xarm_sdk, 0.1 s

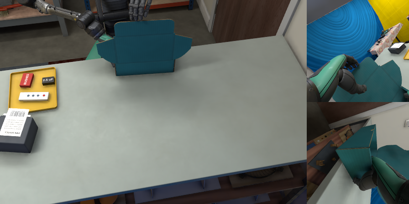R 540 -74 823, 62 -6 -78, 10 100 0, 3, tips 16 35 123, 22 54 125, 4 53 125, -12 54 121, -28 53 109. L 571 18 1097, 51 -25 -82, -69 45 -57, 66, tips 15 -6 125, 21 -87 126, 4 -87 126, -13 -88 122, -27 -87 110. Base. Camera 1480 -145 1885, -55 14 -82, 23 97 1
right.set_servo_cartesian([540.0, -73.8, 823.3, -179.8, 38.5, 174.5])
right.set_gripper_position(29)
right.move_thumb(15.5, 35.2, 123.5)
right.move_index(21.9, 53.6, 125.1)
right.move_middle(3.9, 53.4, 125.5)
right.move_ring(-12.3, 54.0, 120.5)
right.move_little(-27.7, 53.2, 109.0)
left.set_servo_cartesian([571.0, 17.6, 1096.7, -145.2, 3.2, -121.0])
left.set_gripper_position(587)
left.move_thumb(15.1, -5.8, 124.7)
left.move_index(20.9, -87.2, 125.7)
left.move_middle(3.9, -87.0, 125.6)
left.move_ring(-12.8, -88.0, 121.6)
left.move_little(-26.9, -87.3, 109.7)
base.move(0.0, 0.0, 0.0)

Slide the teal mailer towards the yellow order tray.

right.set_servo_cartesian([541.5, -76.3, 814.8, -179.6, 39.2, 174.5])
right.set_gripper_position(0)
right.move_thumb(19.3, 68.1, 106.6)
right.move_index(19.2, 34.5, 115.5)
right.move_middle(4.7, 42.0, 120.0)
right.move_ring(-11.7, 52.3, 119.8)
right.move_little(-27.2, 51.9, 108.5)
left.set_servo_cartesian([594.0, 4.7, 1081.8, -142.5, 1.6, -115.6])
left.set_gripper_position(588)
left.move_thumb(15.2, -6.6, 124.7)
left.move_index(21.2, -87.9, 125.5)
left.move_middle(3.9, -86.9, 125.8)
left.move_ring(-12.8, -87.7, 121.6)
left.move_little(-27.3, -90.4, 108.4)
base.move(-0.1, 0.0, 0.0)
